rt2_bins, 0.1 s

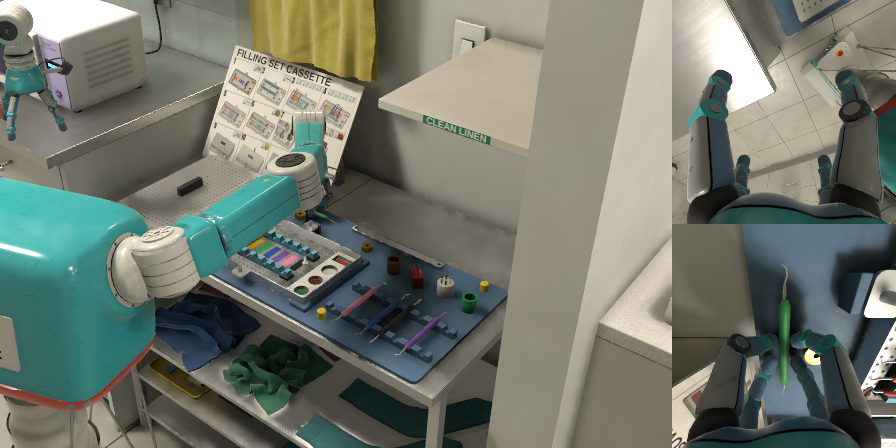R 642 -293 773, 0 0 -100, -45 89 0, 24, tips 0 -18 123, 19 0 123, 0 19 123, -19 0 123. L 410 249 1010, 0 0 -100, 0 -100 0, 126, tips 0 73 123, 73 0 123, 0 -73 123, -73 0 123. Base. Camera -861 -921 1789, 78 29 -55, 35 -94 0

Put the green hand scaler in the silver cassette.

0 128 128 128 128 128 128 227 128 128 128 128 128 128 128 128 128 128 128 128 128 128 128 128 128 128 0 128 128 128 128 128 128 128 128 128 128 128 128 128 128 128
